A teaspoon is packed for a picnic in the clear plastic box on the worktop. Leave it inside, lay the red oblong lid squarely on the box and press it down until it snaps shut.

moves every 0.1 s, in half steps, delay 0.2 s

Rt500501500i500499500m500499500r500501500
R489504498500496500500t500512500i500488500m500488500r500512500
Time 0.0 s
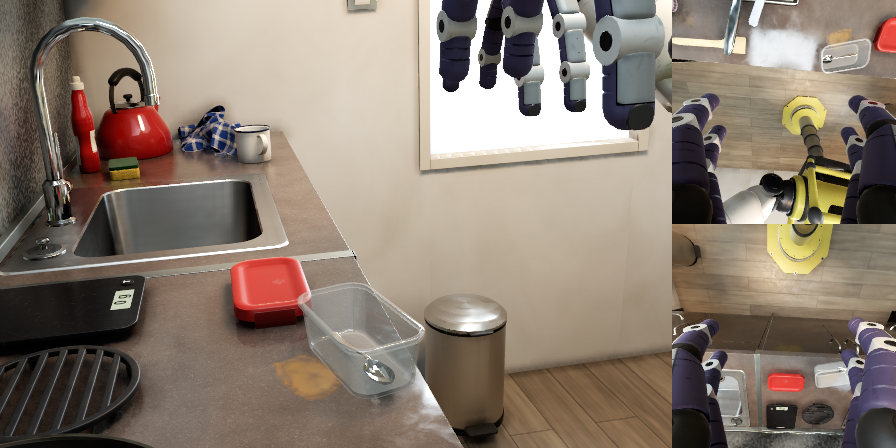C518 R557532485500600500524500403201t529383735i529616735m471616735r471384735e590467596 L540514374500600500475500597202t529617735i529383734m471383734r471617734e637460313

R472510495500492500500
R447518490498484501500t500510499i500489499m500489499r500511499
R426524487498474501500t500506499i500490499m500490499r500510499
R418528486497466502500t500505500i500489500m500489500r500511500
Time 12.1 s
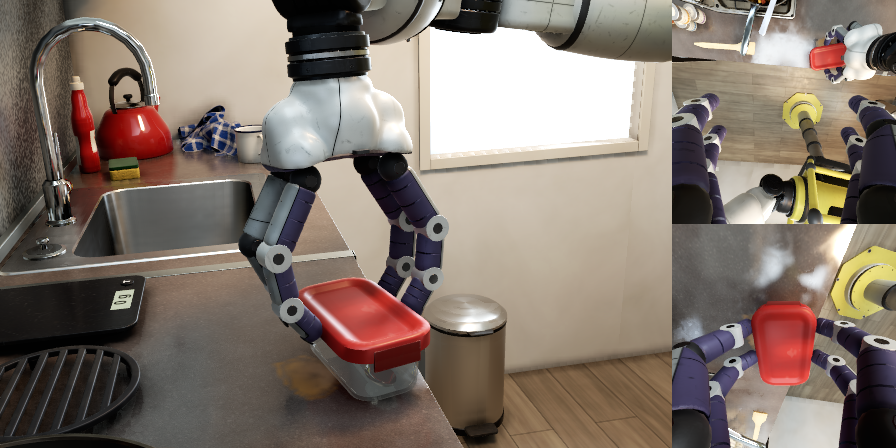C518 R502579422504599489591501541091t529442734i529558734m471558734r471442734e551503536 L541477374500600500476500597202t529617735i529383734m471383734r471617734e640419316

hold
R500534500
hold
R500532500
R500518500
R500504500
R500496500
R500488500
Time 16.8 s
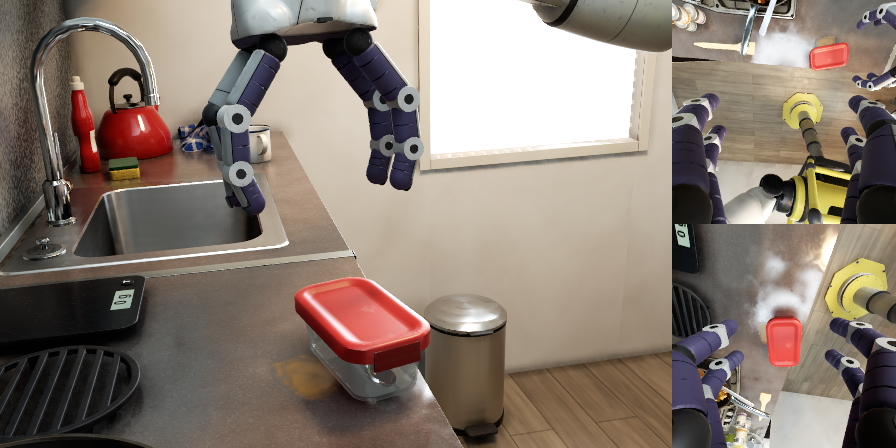C518 R495549438505599489591500541146t529414734i529586734m471586734r471414734e552488545 L541477374500600500476500597202t529617735i529383734m471383734r471617734e640419317

hold
hold
hold
hold
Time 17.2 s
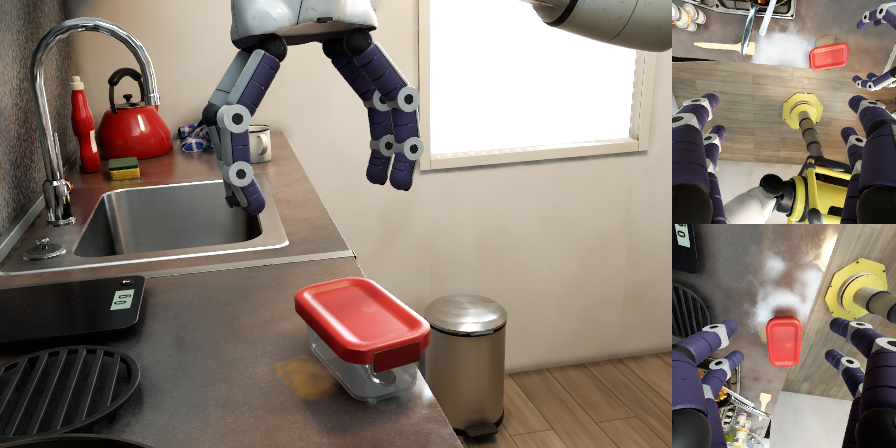C518 R495549438505599489591500541146t529414734i529586734m471586734r471414734e552488545 L541477374500600500476500597202t529617735i529383734m471383734r471617734e640419317

done
